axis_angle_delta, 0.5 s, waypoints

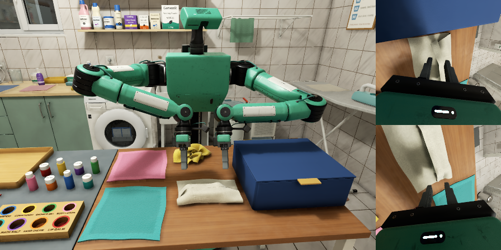R 523 -88 906, 47 1 -88, 88 -13 46, 30. L 526 75 903, 46 0 -89, 86 -27 44, 30. Base. Camera 1259 -113 1391, -92 5 -39, 6 100 0

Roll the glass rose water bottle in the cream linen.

right position: 0.7 0.3 0.2; rotation: 0.24 0.46 -0.85 3.4; gripper: 7.0
left position: 0.0 0.4 0.5; rotation: -0.19 0.97 0.17 1.5
base: 0.0 0.0 0.0
